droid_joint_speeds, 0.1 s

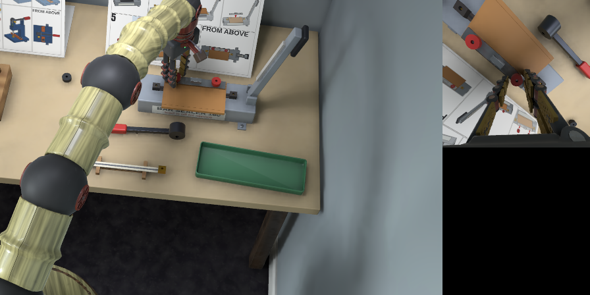R joints 39 61 14 46 0 60 -64, 657 -508 95, 0 1 -100, -42 91 0, 33. Torso joints 286. Camera -391 -116 1665, 44 -24 -86, -30 -95 11

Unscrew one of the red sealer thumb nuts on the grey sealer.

[0.01, -0.01, 0.02, 0.02, 0.02, -0.04, 2.07, 0.75, 0.000]
